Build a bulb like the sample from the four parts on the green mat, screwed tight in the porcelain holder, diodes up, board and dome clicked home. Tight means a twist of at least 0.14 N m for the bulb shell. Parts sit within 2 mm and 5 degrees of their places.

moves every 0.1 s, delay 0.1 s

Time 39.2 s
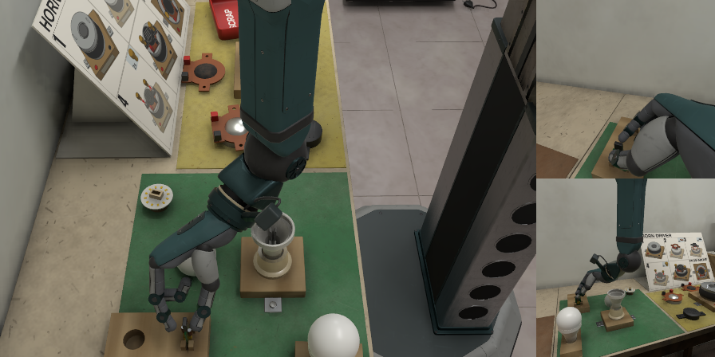C551 R473668332500574432400500500006t515531624i516561625m506544574e510544376

Rt500505500i501495500
Rt500505500i501495500
Rt500504500i500495500
Rt500504500i500495500
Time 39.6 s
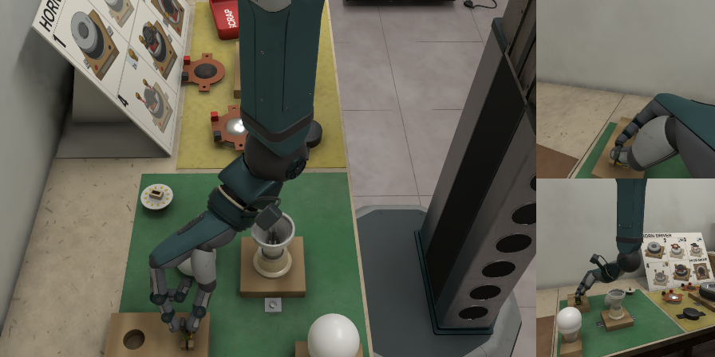C551 R473668332500574432400500500000t515537624i516556626m506544574e510544376

Rt500501500
Rt500506498i501494497m500500499
Rt501512496i502488495m500500497
Rt502517493i503486493
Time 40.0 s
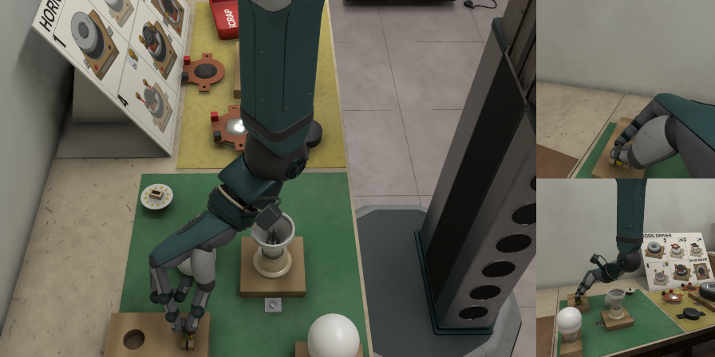C551 R473668332500574432400500500000t515537625i516553626m506544574e510544376

R500498500m500500497
R500489500t501516494i502485494m500500497
R501478501t501515495i502485494m500500497
R508467508m500500497
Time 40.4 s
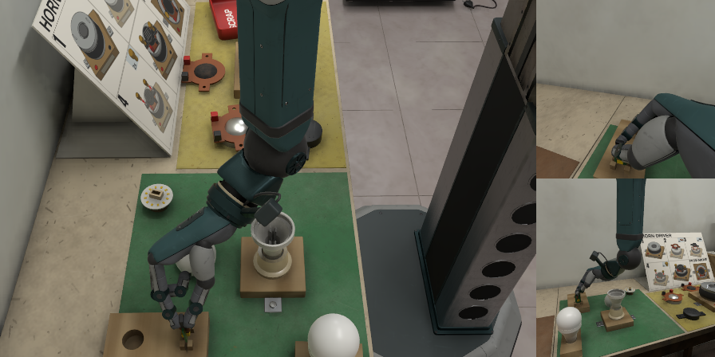C551 R473666332500574432400500500000t515539624i516554625m506544570e509542376

R516458516
R525458525500501500500m500500497
R533465533
R540477538500501500500t503514495i500484493m500500497
